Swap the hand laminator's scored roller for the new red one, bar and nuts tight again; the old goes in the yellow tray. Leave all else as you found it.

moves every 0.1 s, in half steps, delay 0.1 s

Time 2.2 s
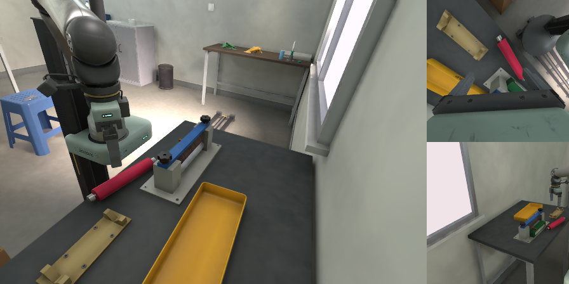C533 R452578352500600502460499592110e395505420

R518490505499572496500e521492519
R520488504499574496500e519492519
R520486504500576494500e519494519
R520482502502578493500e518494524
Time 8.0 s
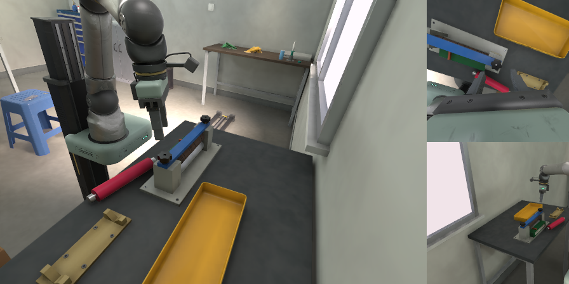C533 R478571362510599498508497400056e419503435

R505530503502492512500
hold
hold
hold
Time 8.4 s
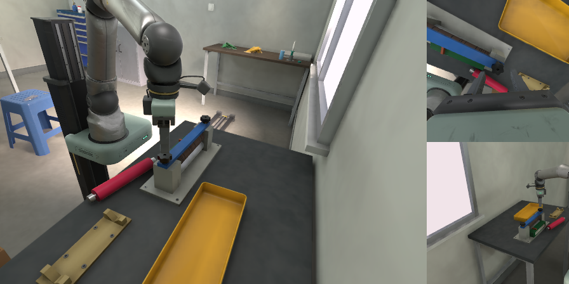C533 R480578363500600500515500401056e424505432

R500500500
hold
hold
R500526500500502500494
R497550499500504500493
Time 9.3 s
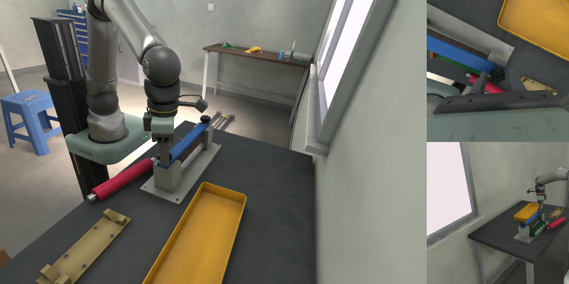C533 R479590362500600500514500401049e426505431

hold
R500500500500500500460
R500500500500500500460
R500500500500500500460
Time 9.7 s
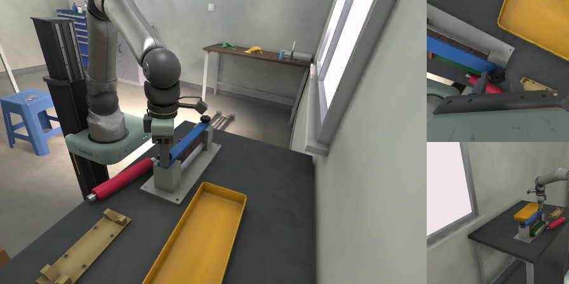C533 R479590363500600500514500401035e426506431

R500500500500500500490
R500500500500498500490
R500500500500486500490
R500500500500466500500
R500500500500434500500
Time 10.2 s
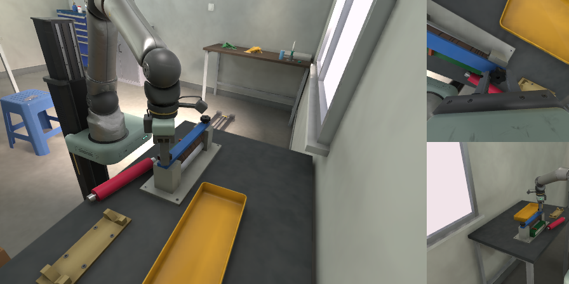C533 R479590363500600500521500402035e426506431

R502500499500408500500
R502500499500398500500
R501500497500396500500
R501500497500394500500
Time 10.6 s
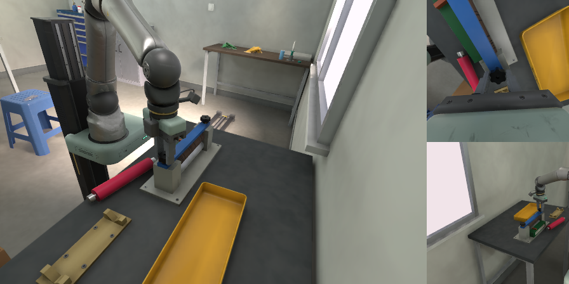C533 R479590363500600500584500446035e424506429

R502500499500394500500
R502500499500396500500
R502500499500394500500
R502500499500394500500
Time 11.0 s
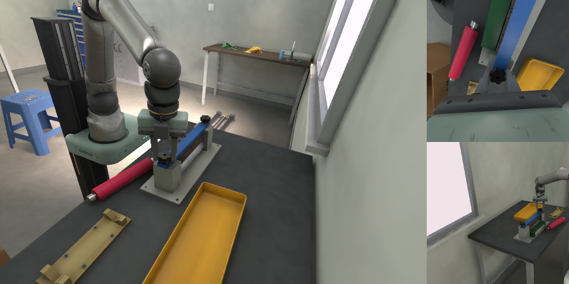C533 R479590363500600500599500514035e423506428

R502500499500394500500
R502500499500396500500
R502500499500394500500
R502500499500394500500
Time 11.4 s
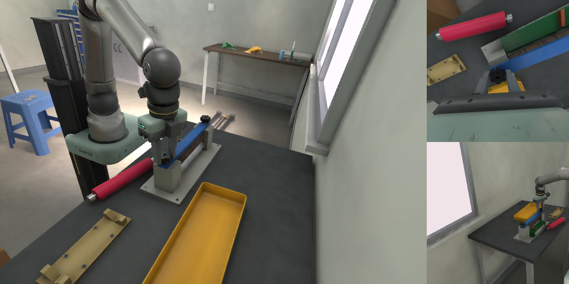C533 R479590363500600500550500587035e421506426

R502500499500396500500
R502500499500396500500
R502500499500394500500
R502500499500394500500e486502488
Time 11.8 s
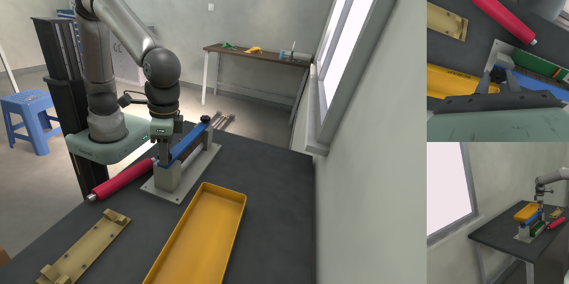C533 R479590363500600500472500596035e419506425

R502500499500394500500
R502500499500394500500
R502500499500396500500
R502500499500396500500
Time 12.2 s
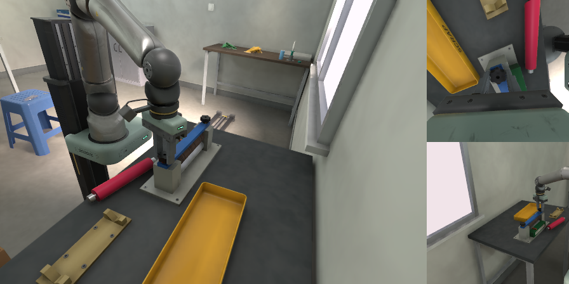C533 R479590362500600500417500555035e417506423

R502500499500396500500
R502500499500408500500
R502500499500426500500
R502500499500456500500
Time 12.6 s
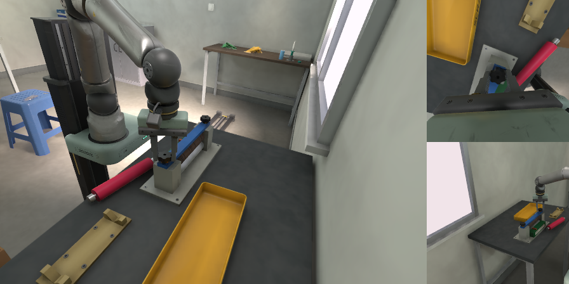C533 R479590362500600500402500480035e414507420

hold
hold
hold
R502500499500500500512
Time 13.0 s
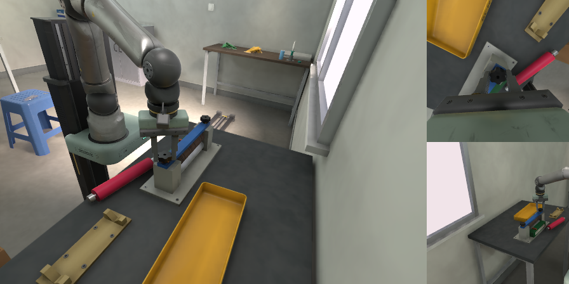C533 R479590362500600500404500473035e414507420

hold
hold
hold
R500500500500520500500
R500500500500554500500
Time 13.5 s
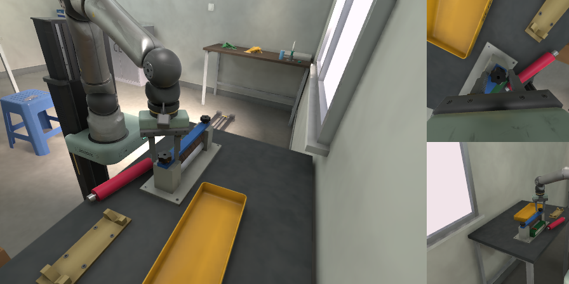C533 R479590362500600500404500473047e414507420

R500500500500582500500
R498500501500598500500
R498500501500606500500
R500500500500608500500
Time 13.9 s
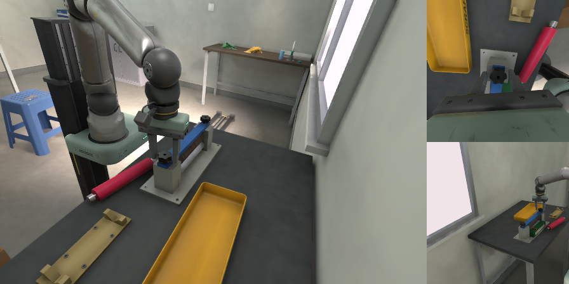C533 R479590362500600500404500529047e416506422

R500500500500610500500
R500500500500610500500
R500500500500610500500
R500500500500608500500
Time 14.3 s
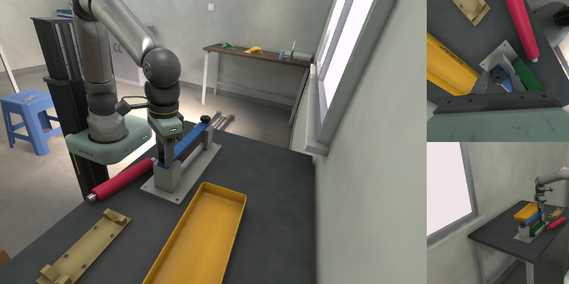C533 R479590362500600500467500594047e419506425

R500500500500608500500e503500503
R500502500500610500500
R500502500500610500500
R501500502500610500500
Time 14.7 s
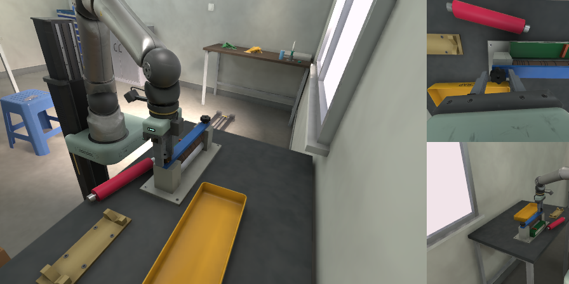C533 R479590362500600500538500592047e420506426

R500500500500610500500
R500500500500608500500
R500500500500608500500
R500500500500610500500
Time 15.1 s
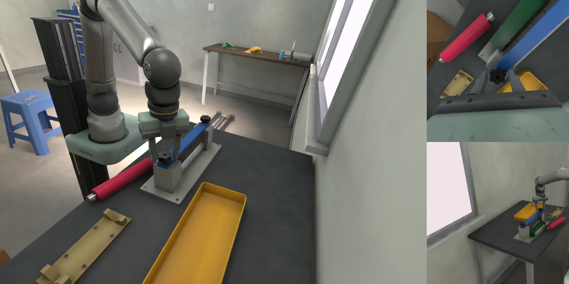C533 R479590363500600500594500533047e422506428

R500500500500610500500
R500500500499608498500
R500500500499608498500
R500500500500610500500
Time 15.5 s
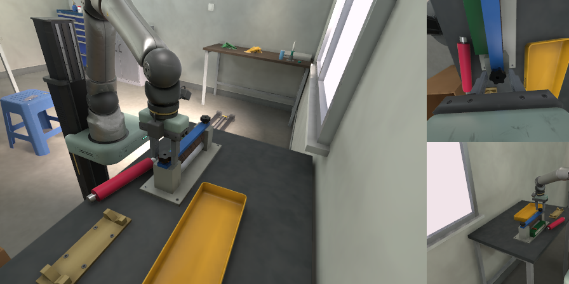C533 R479590363500600500583499444047e424506430

R500500500500610500500
R500500500500608500500
R500500500500602500500
R500500500500592500500
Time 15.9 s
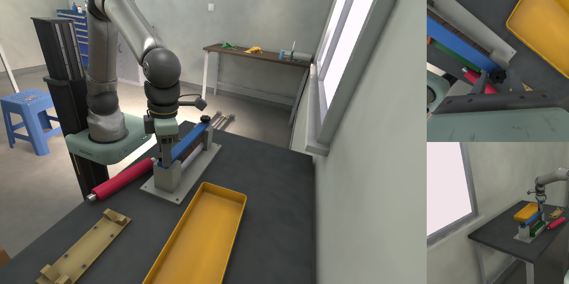C533 R479590363500600500523500403047e426506431

R500500500500566500500
R500500500500530500500
hold
hold
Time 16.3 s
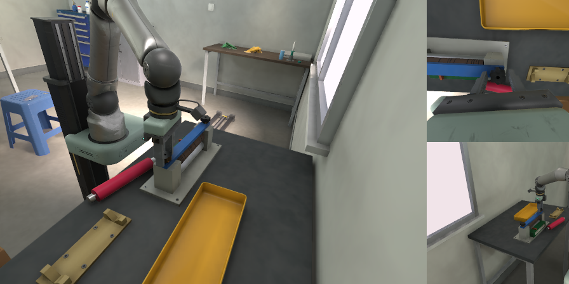C533 R479590363500600500475500403047e428506432

R500500500500500500460
R500500500500500500460
R500500500500500500465
hold
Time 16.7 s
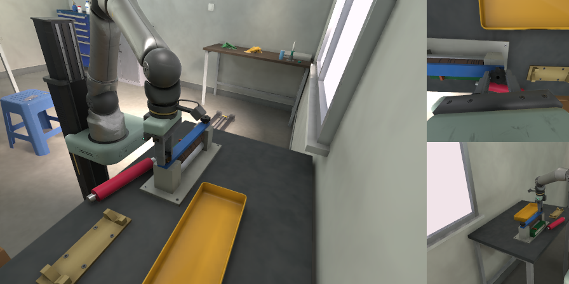C533 R479590363500600500474500403035e428506432

R500500500500478500500e492498494
R500500500500442500500
R500500500500414500500
R500500500500400500500
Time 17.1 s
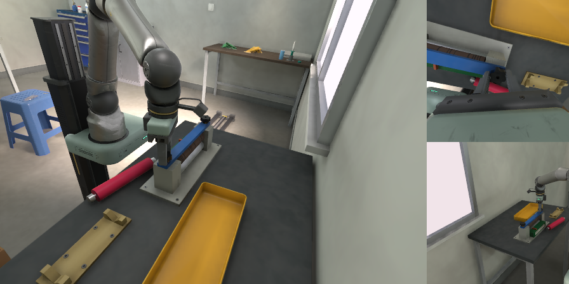C533 R479590363500600500504500400035e426506431

R500500500500394500500
R500500500500392500500
R500500500500392500500
R500500500500392500500
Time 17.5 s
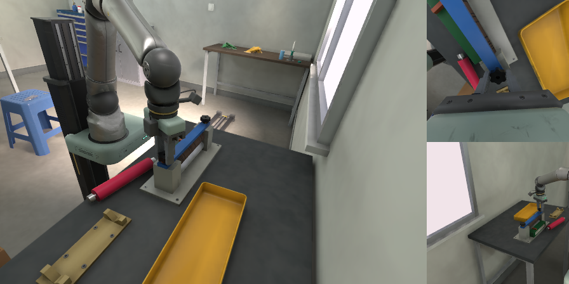C533 R479590363500600500581500442035e424505430

R500500500500392500500
R500500500500392500500
R500500500500392500500
R500500500500392500500
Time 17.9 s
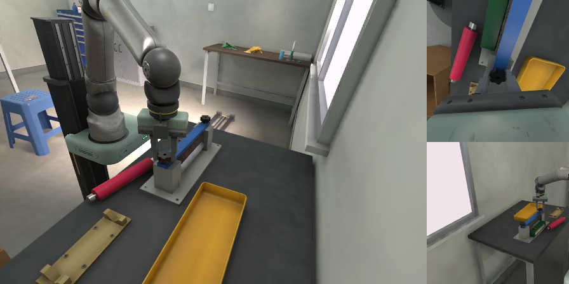C533 R479590363500600500598500520035e422505428

R500500500500392500500
R500500500500392500500
R500500500500392500500
R500500500500392500500
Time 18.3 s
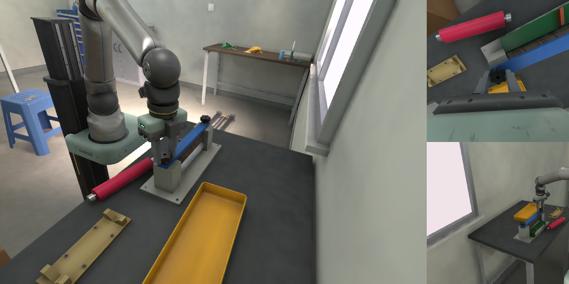C533 R479590363500600500560500580035e421505427

R500500500500392500500e488502487
R502500499500392500500
R500500500500394500500
R502500499500392500500
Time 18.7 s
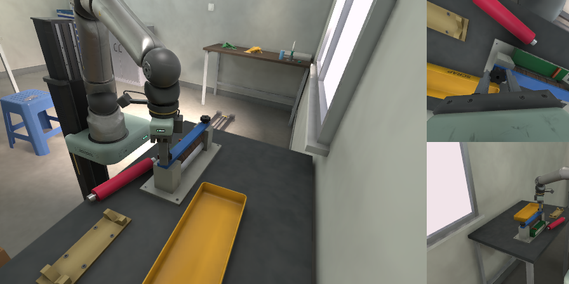C533 R479590363500600500472500596035e418506424

R500500500500392500500
R500500500500392500500
R500500500500392500500
R500500500500392500500
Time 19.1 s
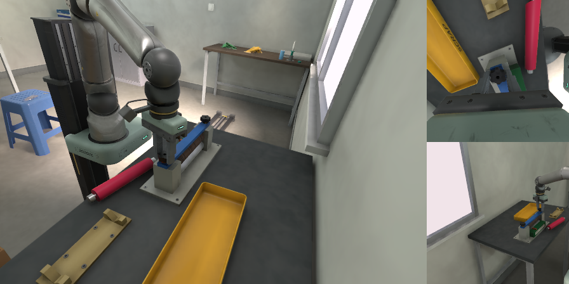C533 R479590362500600500415500553035e417506423

R500500500500396500500
R500500500500404500500
R500500500500428500500
R500500500500466500500
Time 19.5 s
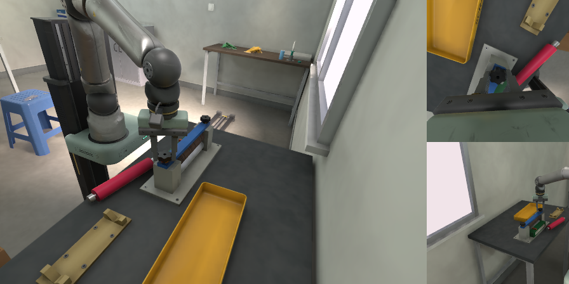C533 R479590362500600500403500477035e415507421

hold
hold
R500500500500500500512
hold
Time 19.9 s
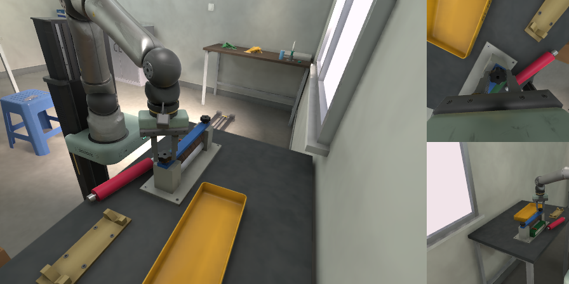C533 R479590362500600500404500473043e414507420

hold
hold
R500500500500506500500
R500500500500536500500
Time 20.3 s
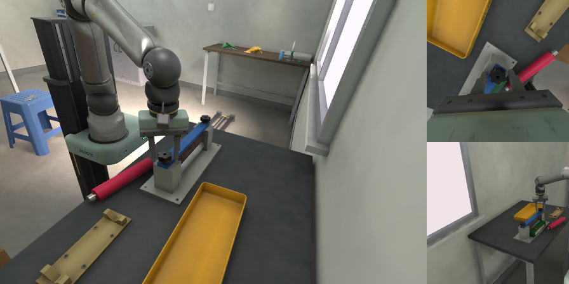C533 R479590362500600500403500475047e415507421

R500500500500568500500
R500500500500590500500
R500500500500604500500
R500500500500610500500e504498507
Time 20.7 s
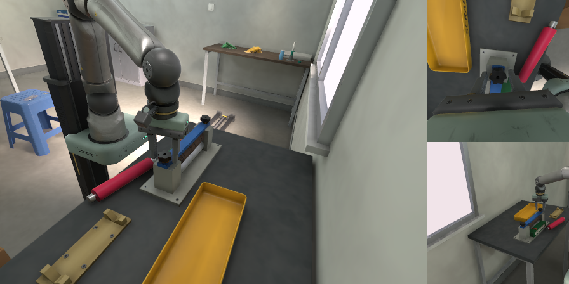C533 R479590362500600500404500528047e416506422

R500500500500608500500
R500500500500610500500
R503500501500610500500
R500500500500608500500
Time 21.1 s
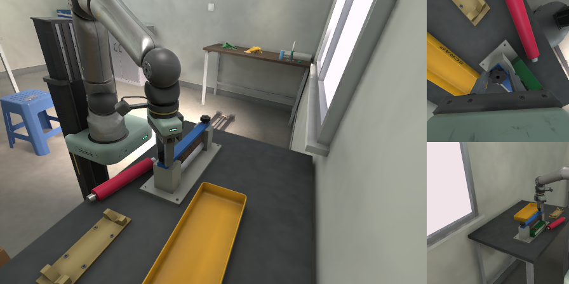C533 R479590363500600500457500590047e418506424

R500500500500608500500
R500500500500610500500
R500500500500610500500
R500500500500608500500
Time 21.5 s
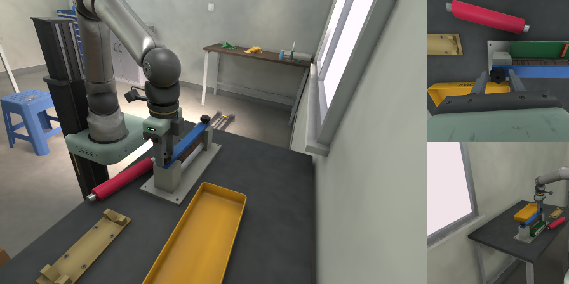C533 R479590363500600500548500588047e420506426

R500500500500608500500
R500500500500610500500
R500500500500610500500
R500500500500610500500
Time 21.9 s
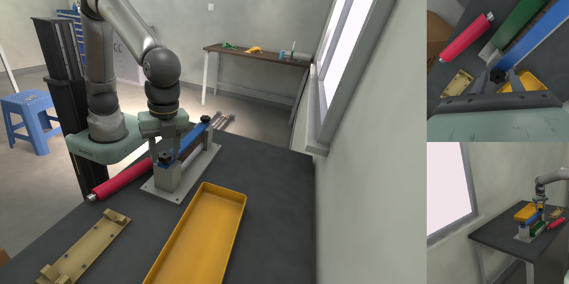C533 R479590363500600500594500533047e422505428

R500500500500608500500
R500500500500608500500
R500500500500610500500e503500503
R500500500499610498500
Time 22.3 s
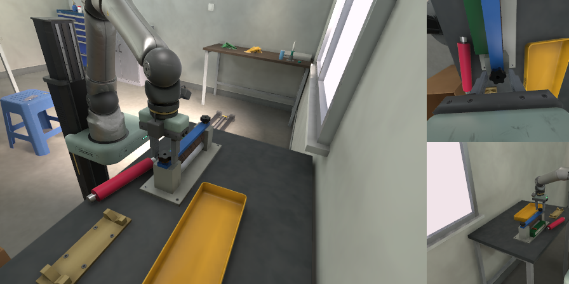C533 R479590363500600500588500452047e424506429

R499500498499610498500
R500500500500608500500
R500500500500606500500
R500500500500598500500
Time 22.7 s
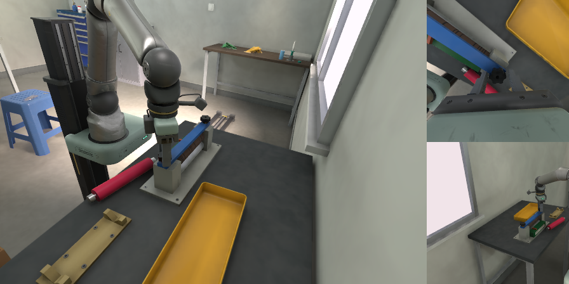C533 R479590362500600500514500401047e426506431

R500500500500582500500
R500500500500548500500
R501500502500516500500
hold
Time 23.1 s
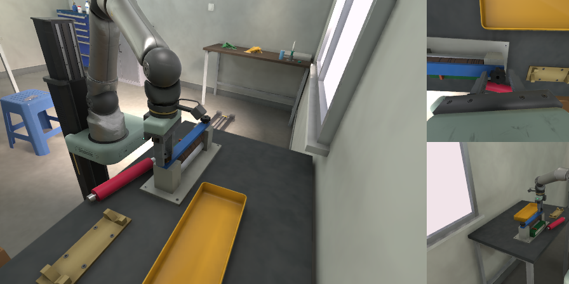C533 R479590363500600500474500403047e427506432

R500500500500500500460
R499500498500500500460
R500500500500500500465
hold
R500500500500492500500
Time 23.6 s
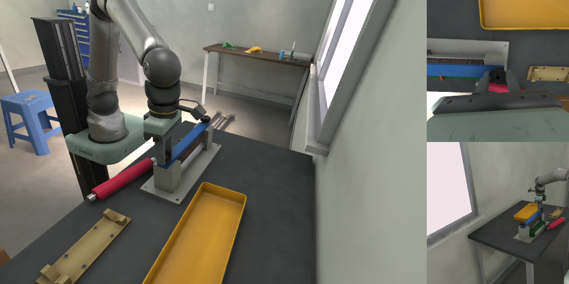C533 R479590363500600500474500403035e427506432

R500500500500460500500
R500500500500426500500
R500500500500404500500
R500500500500396500500
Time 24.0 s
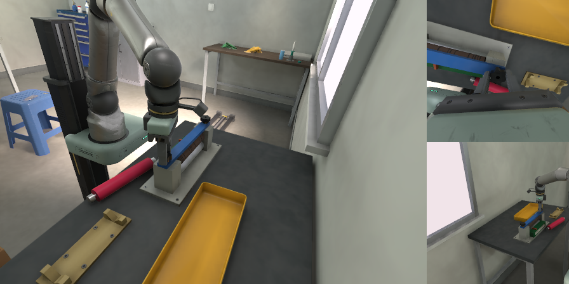C533 R479590363500600500504500400035e426506431

R500500500500394500500
R500498500500392500500
R500498500500392500500
R499498498500392500500
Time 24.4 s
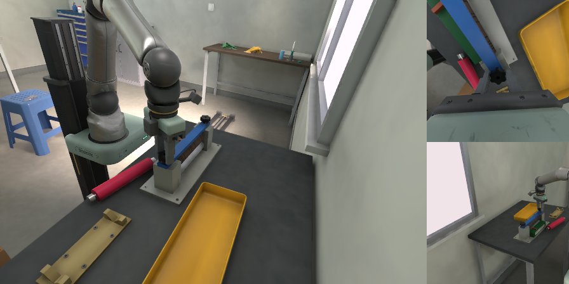C533 R479590363500600500575500434035e424505430

R499498498500392500500
R499498498500392500500
R500498500500392500500e488500487
R500498500500392500500
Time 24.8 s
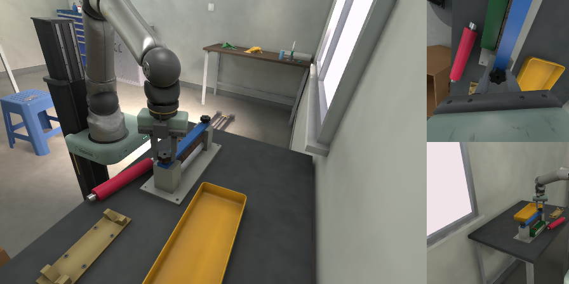C533 R479590363500600500599500510035e423505429

R500498500500394500500
R502498499498392501500
R502498499498392501500
R502498499500392500500
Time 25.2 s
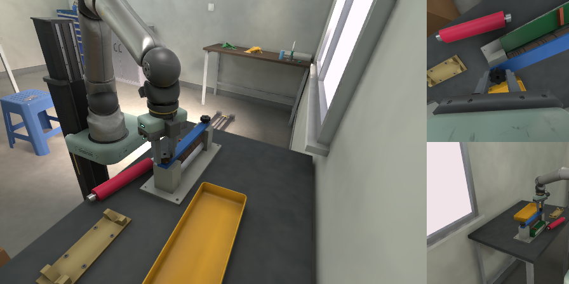C533 R479590363500600500560500580035e420505426

R502496499500392500500
R502496499498392501500
R502496499498392501500
R502496499500394500500
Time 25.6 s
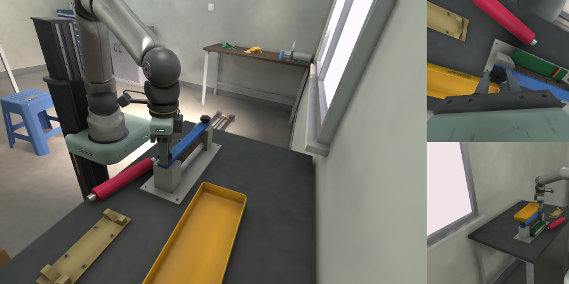C533 R479590363500600500472500596035e418506424

R502496499500392500500
R502496499499392498500
R500496500499392498500
R500496500500394500500e486502488
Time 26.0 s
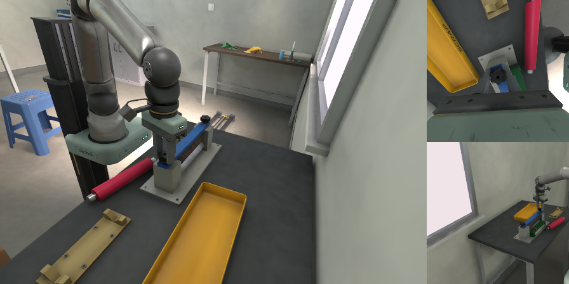C533 R479590362500600500410500545035e416506423

R500496500500400500500
R500496500499412498500
R500496500500446500500
R500496500500482500500
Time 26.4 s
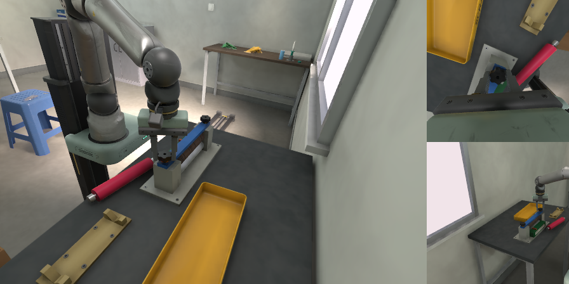C533 R479590362500600500403500477035e414507420

hold
hold
R500496500500500500512
hold
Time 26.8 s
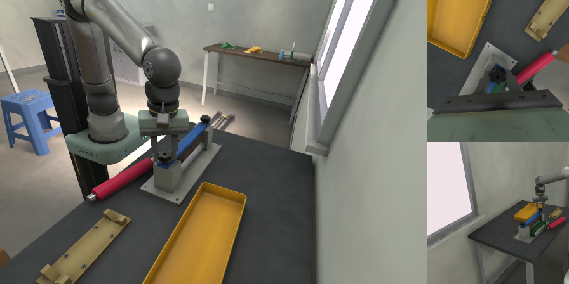C533 R479590362500600500404500474035e414507420

hold
hold
R500500500500518500500
R500500500500552500500
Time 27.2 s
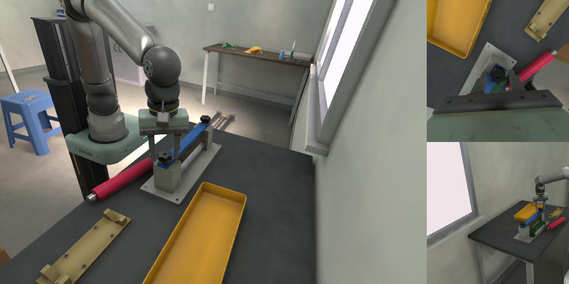C533 R479589362500600500402500479047e414506421

R501502502500582500500
R500502500500600500500
R500502500500606500500
R500500500500608500500
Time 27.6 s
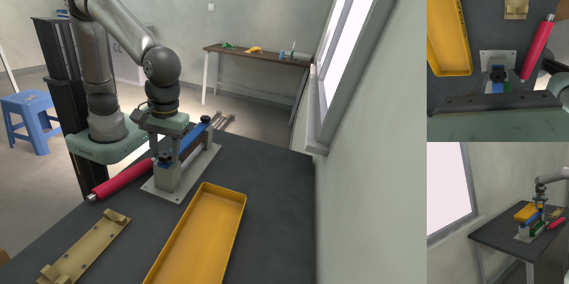C533 R479589362500600500408500539047e416506422

R500500500500608500500
R500500500500610500500
R500500500500610500500
R500500500500610500500
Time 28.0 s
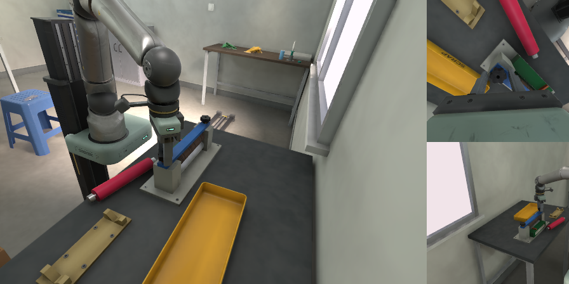C533 R479589362500600500477500597047e419506425

R500502500500610500500
R500502500500608500500
R500502500500608500500
R500500500500610500500
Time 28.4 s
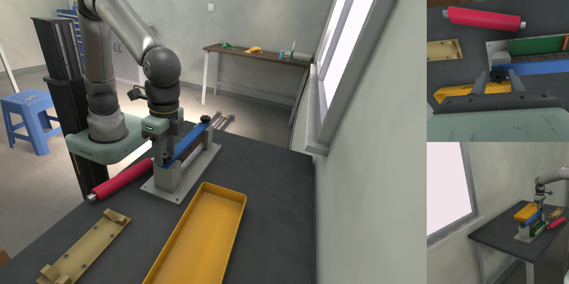C533 R479590362500600500556500583047e421505427

R500500500500610500500e503500503
R500500500500608500500
R497500499500610500500
R501500502500610500500
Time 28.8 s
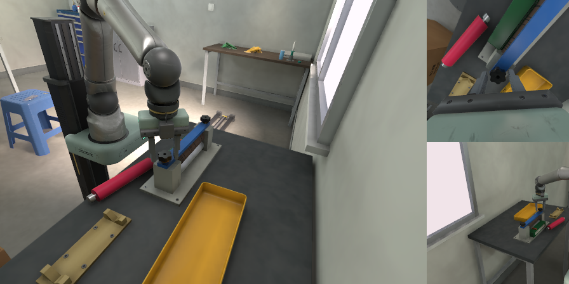C533 R479590362500600500597500524047e422505428

R500500500500610500500
R500500500499608498500
R500500500499608498500
R500500500500610500500
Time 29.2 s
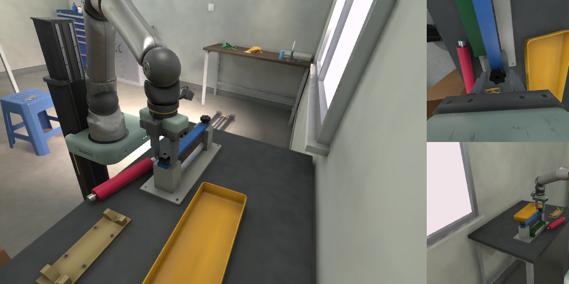C533 R479590363500600500576499435047e424505430

R500500500500610500500
R500500500500608500500
R500500500500602500500
R500500500500592500500
